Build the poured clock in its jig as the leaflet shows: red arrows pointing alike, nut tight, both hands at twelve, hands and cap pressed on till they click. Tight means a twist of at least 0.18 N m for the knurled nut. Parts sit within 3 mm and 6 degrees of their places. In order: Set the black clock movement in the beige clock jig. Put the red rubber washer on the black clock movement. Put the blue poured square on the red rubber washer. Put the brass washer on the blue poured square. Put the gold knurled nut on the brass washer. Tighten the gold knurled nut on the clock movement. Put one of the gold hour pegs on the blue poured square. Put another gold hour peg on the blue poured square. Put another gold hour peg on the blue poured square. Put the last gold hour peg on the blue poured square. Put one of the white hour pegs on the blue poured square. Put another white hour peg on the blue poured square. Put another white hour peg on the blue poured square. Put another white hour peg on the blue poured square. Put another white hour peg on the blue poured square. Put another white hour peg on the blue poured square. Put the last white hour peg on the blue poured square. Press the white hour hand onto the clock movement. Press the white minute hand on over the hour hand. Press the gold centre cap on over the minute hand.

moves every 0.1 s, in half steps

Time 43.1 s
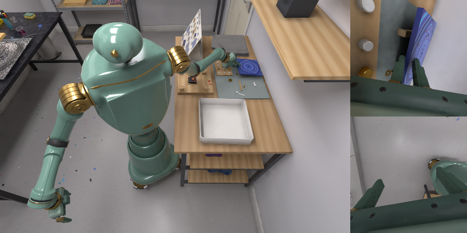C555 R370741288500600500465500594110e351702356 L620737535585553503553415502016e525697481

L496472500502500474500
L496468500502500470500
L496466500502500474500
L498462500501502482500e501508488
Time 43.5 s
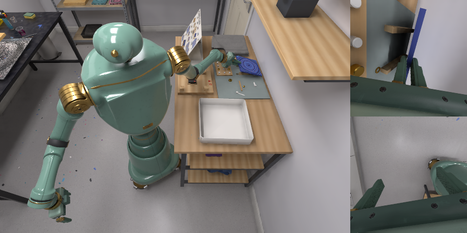C555 R370741288500600500465500594110e351702356 L620731535593537504537407502010e523701477

L498464500501502490500
L498462500
L498462500
L500466500
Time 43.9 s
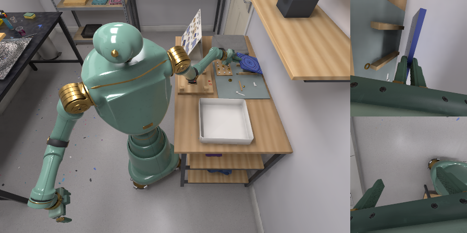C555 R370741288500600500465500594110e351702356 L619723535595532503531405501009e522701477

L500470500
L500472498
L499466492
L495458484500504496500
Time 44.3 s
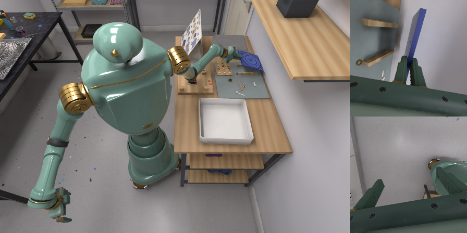C555 R370741289500600500465500594110e351702356 L619716534595532503532405501009e521701478

L489444465498508496500
L483434444499512494500e471514492
L478428426497516494500e467516489
L475424416497520492500e464512493
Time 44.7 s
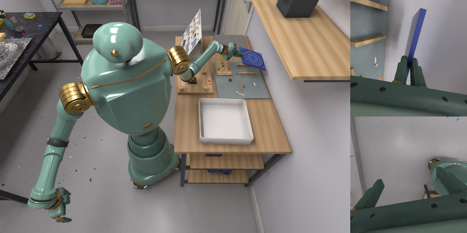C555 R370741289500600500465500594110e351702356 L616703524596529495529404500009e514704477

L475422414497522492500e466506499
L473422411497524492500e469502505
L473422411497526492500e473498510
L473420411497526492500e477494514
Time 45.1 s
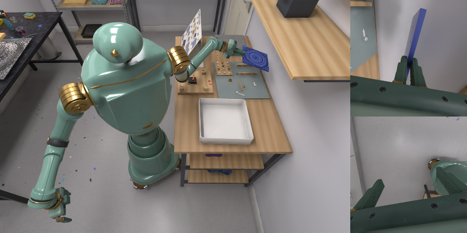C555 R370741289500600500465500594110e351702356 L611687506595524479524403498009e507704478

L473420411495524492500e481490516
L473420413495524492500e485488517
L473422415497522492500e490484519
L475422420497520494500e494484522
